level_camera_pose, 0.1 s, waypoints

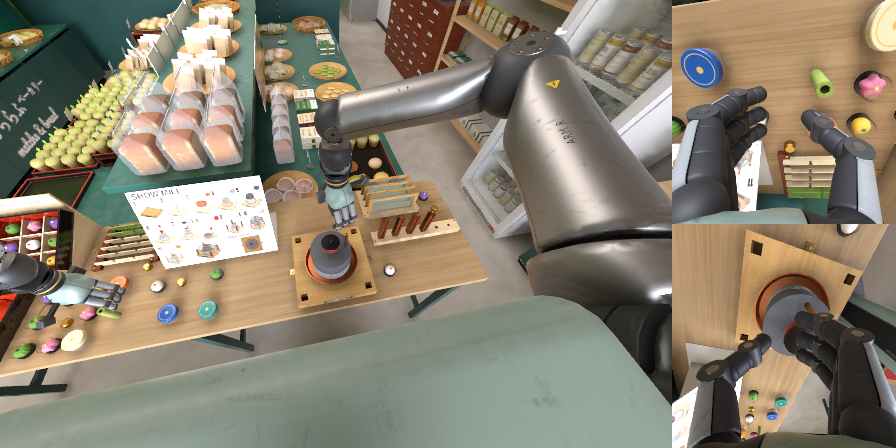R 8 557 392, 3 100 -6, 52 -7 -85, 25, tips 0 -23 144, 23 20 146, 0 20 147, -23 20 146. L -686 690 180, 6 100 -1, -100 6 -1, 37, tips 0 28 145, 23 -26 147, 0 -26 147, -23 -26 147. Base. Camera 805, 0 83 55, 100 0 0
R502639348503600494552493415025t500500500i500500500m500500500r500500500 L328672295506600499400506499037t500500500i500500500m500500500r500500500 B500500500

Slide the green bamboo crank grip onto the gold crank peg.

R512643356504600493552492415021t500504499i500498499m500497499r500498499 L321675293500600499400500499036m500500501r500501500
